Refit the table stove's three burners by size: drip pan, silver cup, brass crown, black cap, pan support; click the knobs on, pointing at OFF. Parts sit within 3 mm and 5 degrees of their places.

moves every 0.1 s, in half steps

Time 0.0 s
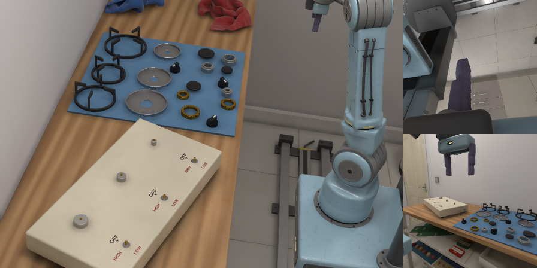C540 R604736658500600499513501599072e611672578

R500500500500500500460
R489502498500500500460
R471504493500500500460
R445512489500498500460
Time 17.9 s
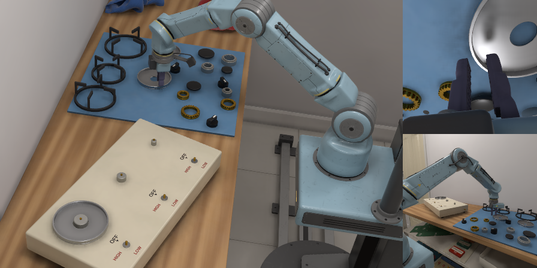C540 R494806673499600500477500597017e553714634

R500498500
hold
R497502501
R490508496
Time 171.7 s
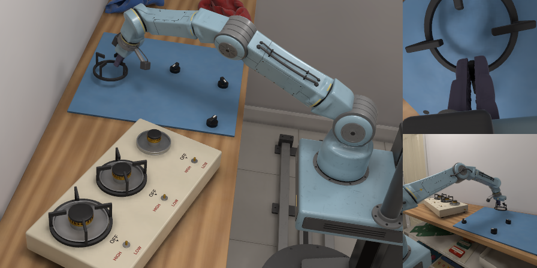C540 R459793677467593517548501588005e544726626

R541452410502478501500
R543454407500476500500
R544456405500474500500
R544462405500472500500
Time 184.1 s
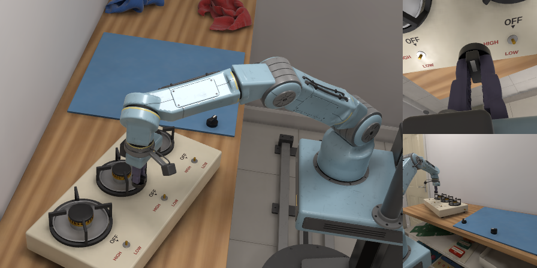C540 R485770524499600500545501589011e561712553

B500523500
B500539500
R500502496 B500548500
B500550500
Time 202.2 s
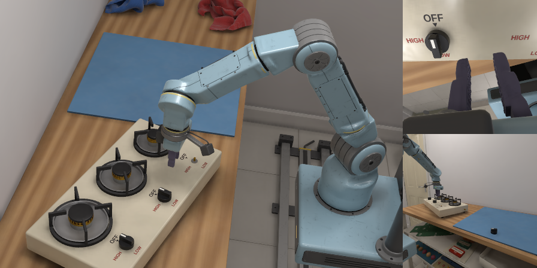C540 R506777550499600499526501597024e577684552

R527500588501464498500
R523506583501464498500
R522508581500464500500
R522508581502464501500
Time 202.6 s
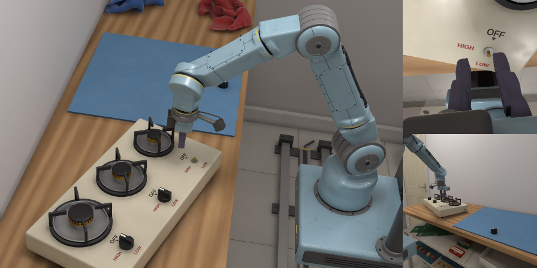C540 R512777568499600499498501600024e580681562

R521508578502462501500
R523510576502462501500
R521512575501464498500
R520512572501464498500
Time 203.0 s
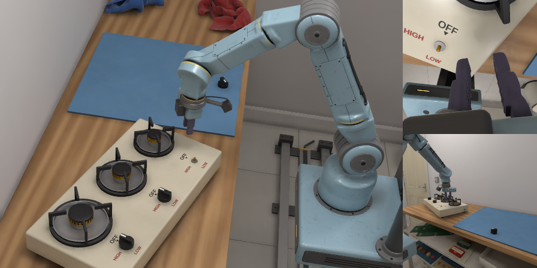C540 R516779585499600500471500596024e581680571

R520512572500464500500
R521512571502464501500
R520512572502462501500
R518512568500462500500
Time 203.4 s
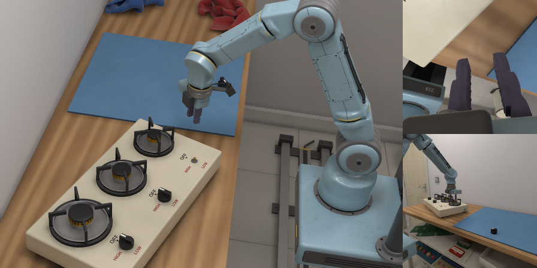C540 R521782600499600500445500584024e582680579

R520514572500462500500
R520516570502462501500
R520514570502464501500
R520514570501464498500
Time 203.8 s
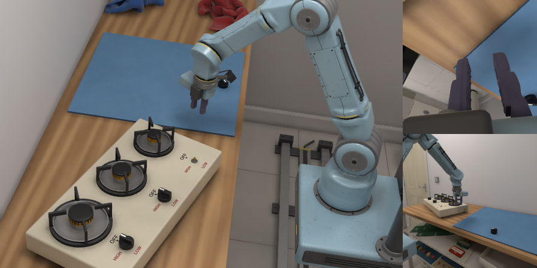C540 R525785615499600499424500565024e582681588

R520514570501464498500
R520516570500462500500e499512539
R520514572502464501500
R520516572502464501500
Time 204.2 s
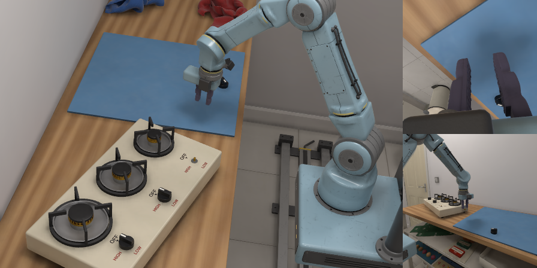C540 R530788631499600500409500542024e582684597

R520516572500464500500
R522516573500462500500
R523516576500462500500
R521518575502464501500
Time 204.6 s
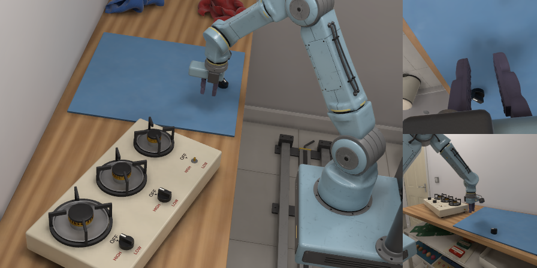C540 R535792647499600499401500514024e583688608

R520518577502464501500
R522518581501464498500
R524520584501464498500
R525520587500464500500
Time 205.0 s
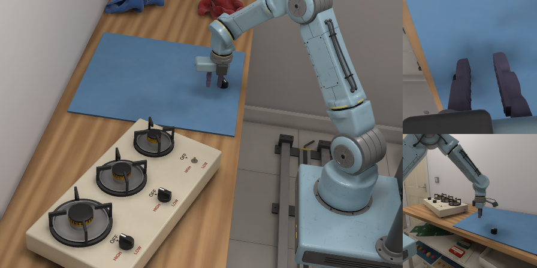C540 R539796664500600500401500487024e586693621

R527520591500462500500e536540578
R526520593500464500500e549546586
R526518586502474501500e548546578
R519514567502486501500e535538556
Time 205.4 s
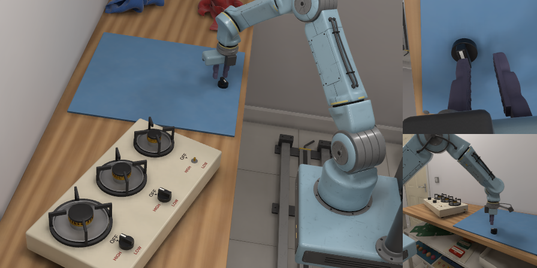C540 R545800684499600500407499463024e594703638

R512508541500494500500e522526533
hold
hold
hold
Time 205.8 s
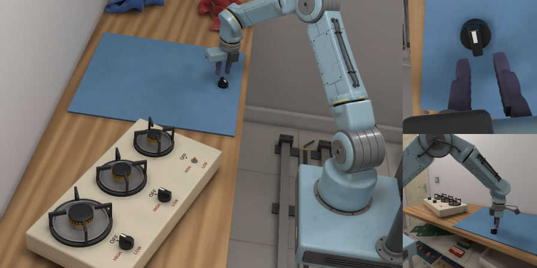C540 R547801689499600499408499460024e597706642

R500500500
R503504495500498500500
R505510484e509496501
R505518484500498500500e513502509
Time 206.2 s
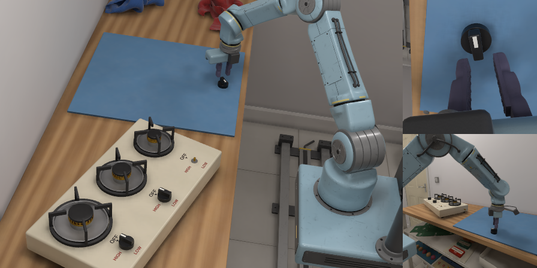C540 R547802687499600499409499459024e598706642

R504526490500498500500e510510514
R502530497
R501524498
R498512499500500500492
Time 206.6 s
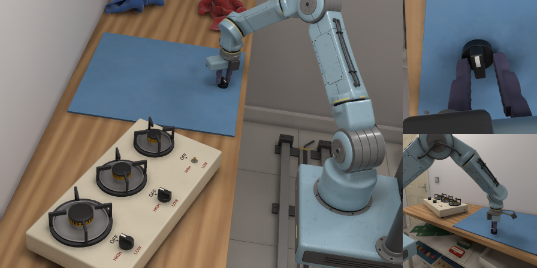C540 R548808686499600499409499459024e599708644

R494506498
R492502497
hold
hold
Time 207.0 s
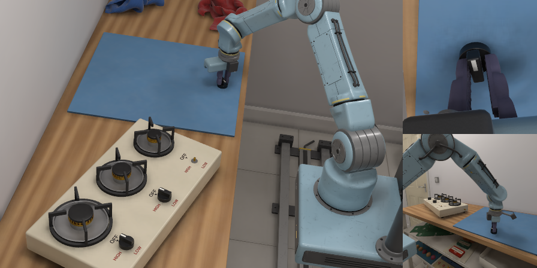C540 R547808686499600499409499459016e598709644

R500500500500500500484
hold
hold
hold
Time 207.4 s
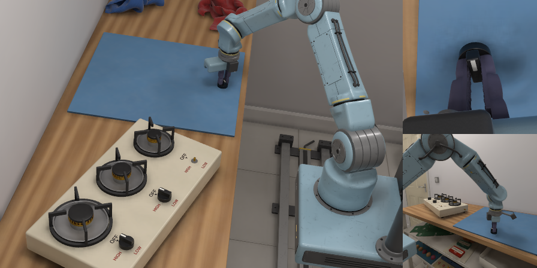C540 R547808686499600499409499459011e598709644

hold
hold
R500496500
R499482497
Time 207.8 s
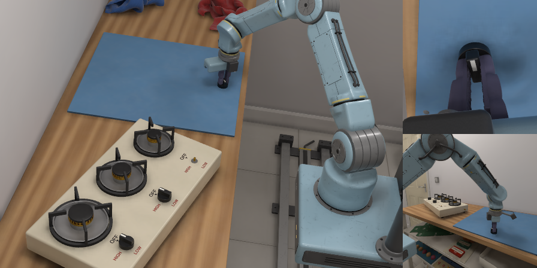C540 R547808686499600499409499459011e598708644

R499466490500502500500
R493460467500512500500
R486462444500522500500
R484470433500530500500
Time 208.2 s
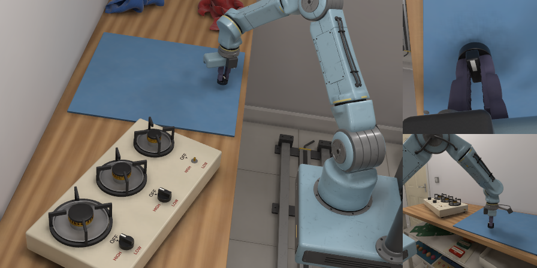C540 R545800679499600500406499467011e598702638

R485478434500534500500
R486480436500536500500
R487482439500536500500
R489484443497536501500
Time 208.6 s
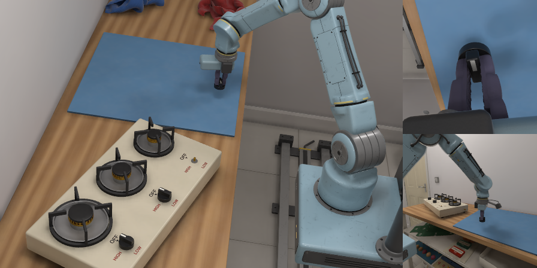C540 R542796665499600500400499492011e595694629

R488486445497536501500
R488486448500534500500
R487488446500536500500
R488488448500536500500
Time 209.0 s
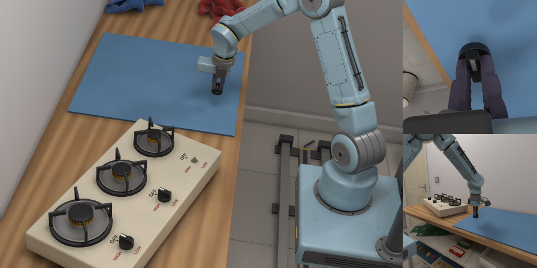C540 R539793653499600500402499520011e593689620

R488488448500536500500
R487488449500536500500
R489490450498536499500
R489490450498534499500
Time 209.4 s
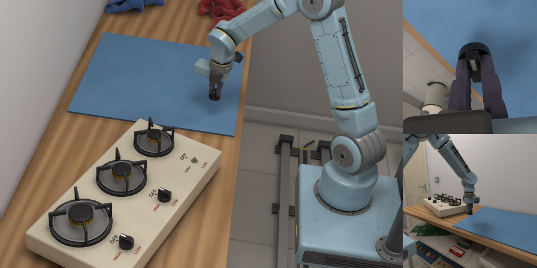C540 R537790642499600500411500546011e591686612

R489490450500534500500
R489490450500536500500
R489490450500538500500
R489490450500536500500
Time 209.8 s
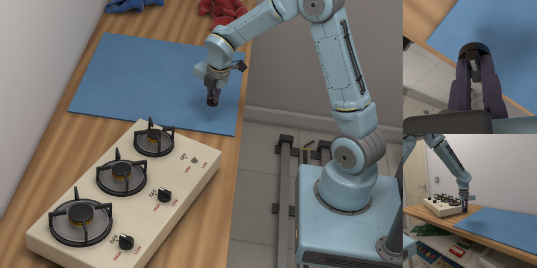C540 R534788632499600500427500568011e589683604

R489492450498536499500
R488492452497536501500
R488492452499536502500
R489492450500536500500
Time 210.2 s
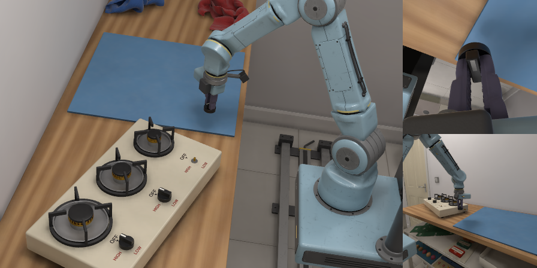C540 R532786621499600499448500585011e588681597

R488492448500536500500
R487494449500536500500
R489494450498536499500
R490492449498534499500
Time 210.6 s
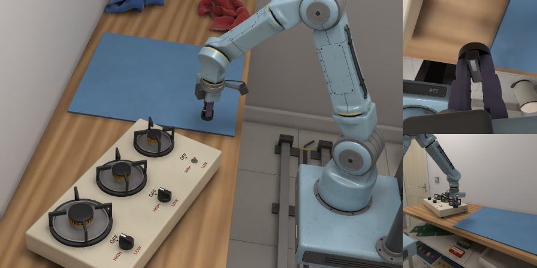C540 R529785610499600500473500596011e587679590

R490492446500536500500
R488494445500536500500
R487496446500536500500
R486494444498536499500
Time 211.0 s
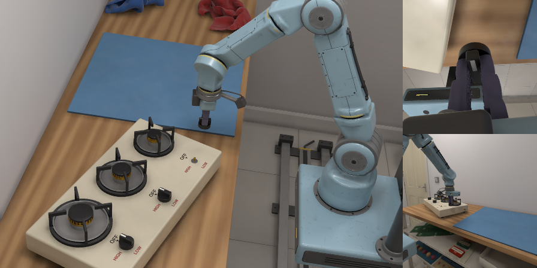C540 R527784598499600500500500600011e587678583

R487494439497534501500
R485496438499536502500
R486496436500536500500
R485498431498536499500
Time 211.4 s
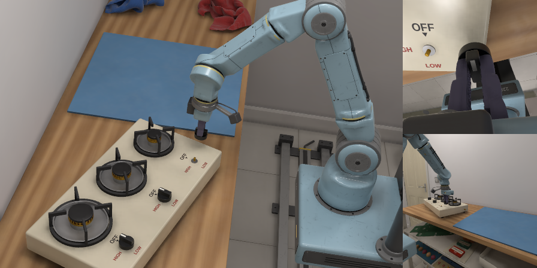C540 R524783584499600500527501596011e585678576

R485502431498534499500
R486504436500524500500
R489504450500512500500
R494504472
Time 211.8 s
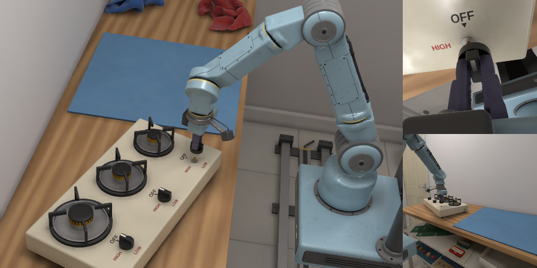C540 R521783571499600500544500590011e583679570

hold
hold
hold
R500510500500502500500
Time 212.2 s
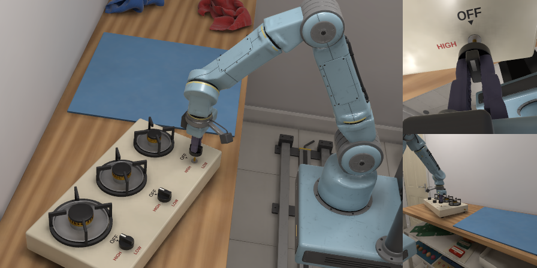C540 R520783570500600499544501590011e583679570

R501522503500504500500
R501528503
R500528500
R501524498
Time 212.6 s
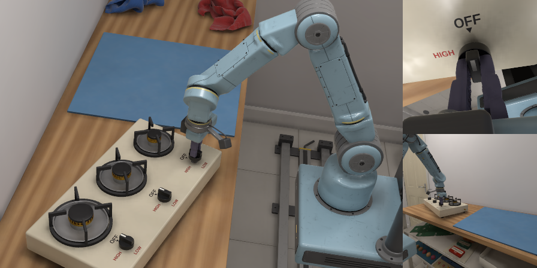C540 R520789570499600499546501589011e579681570

R500518500
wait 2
R500506500
R500510500
R500514500
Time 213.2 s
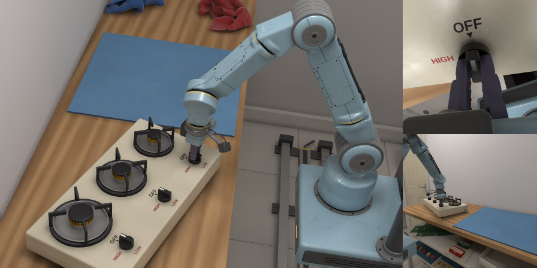C540 R520791570500600500546500589011e578681570

R500520500
R500522500
R500524500
hold
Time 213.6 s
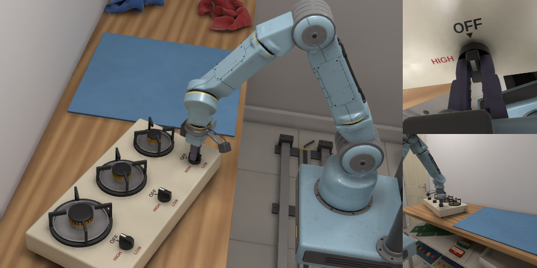C540 R520791570499600500546500589011e578681570

R500522500
R500514500
R502508501
R502500501
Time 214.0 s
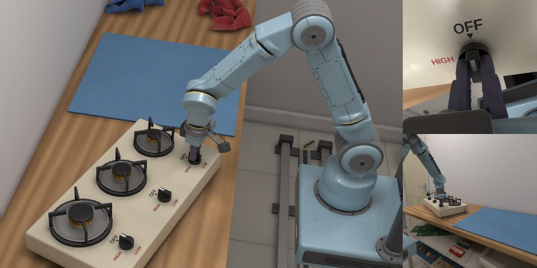C540 R520791570500600500546500589011e578682570

R502496501
hold
R502494501
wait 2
R502494501499500502510
hold
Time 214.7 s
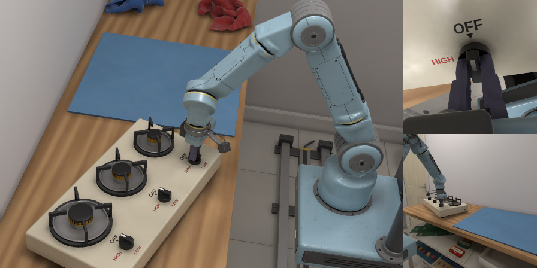C540 R520791570500600500546501589013e578681570

R502496501
hold
R500496500
R499492497
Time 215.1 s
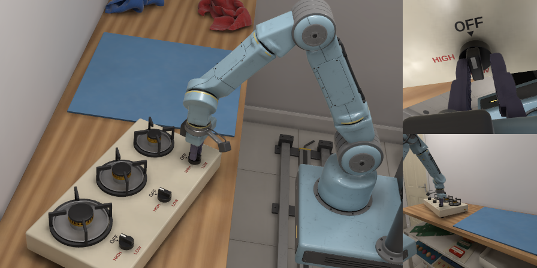C540 R520790570499600499546501589021e578681570

R498482496
R498470499
R505456492
R515446476
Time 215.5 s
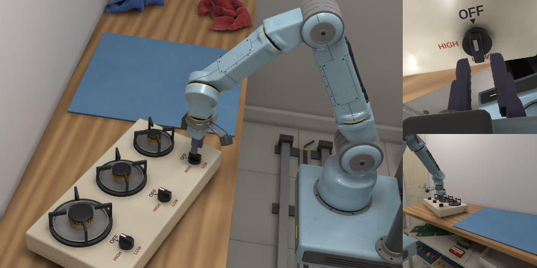C540 R521783568499600499546501589021e583679570

R525442457500500500519
R536442440
R543448430
R545456426
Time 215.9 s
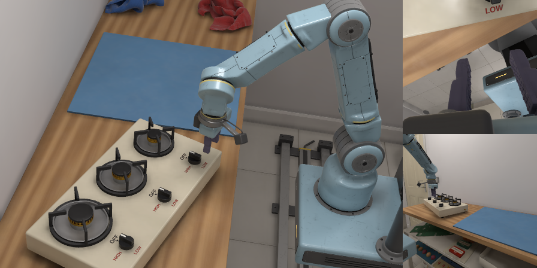C540 R529771555499600499546501589040e595674566

R545460426
R544466428
R537474436
R530486450
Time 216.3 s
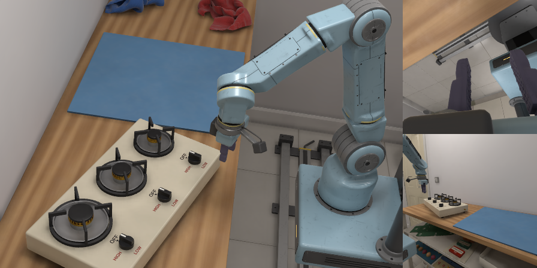C540 R537764540499600500546501589040e604671563

R518494471
R509498487
hold
hold
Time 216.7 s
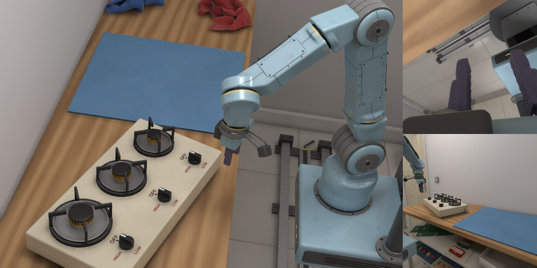C540 R539763538499600500546501589040e606671563

hold
hold
hold
hold
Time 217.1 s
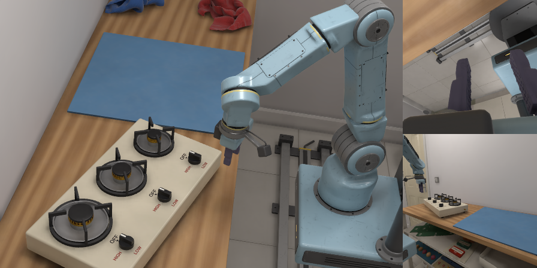C540 R539763538499600500546501589040e606671563

hold
hold
hold
hold
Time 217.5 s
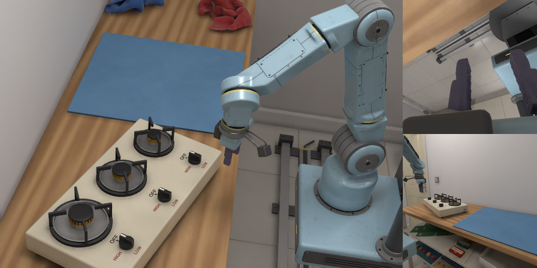C540 R539763538499600500546501589040e606671563

done
